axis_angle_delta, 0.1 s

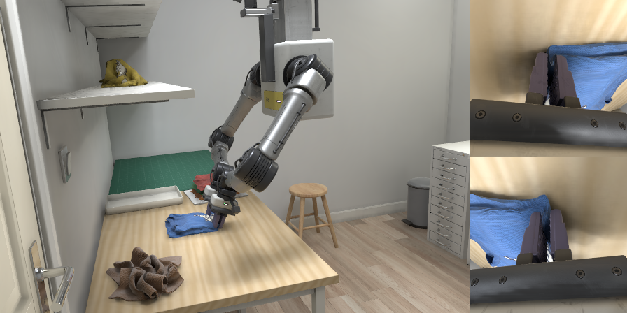R 351 -70 19, 36 0 -93, -93 1 -36, 8. L 350 57 21, 36 -1 -93, 93 -1 36, 8. Base. Camera 606 1391 576, -24 -95 -22, -96 26 -6

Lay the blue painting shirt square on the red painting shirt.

right position: 0.2 -0.1 0.9; rotation: -0.18 -0.98 0.00 0.5; gripper: 0.7
left position: 0.1 0.2 0.9; rotation: -0.18 -0.98 0.00 0.5; gripper: 0.5
base: 0.0 0.0 0.0
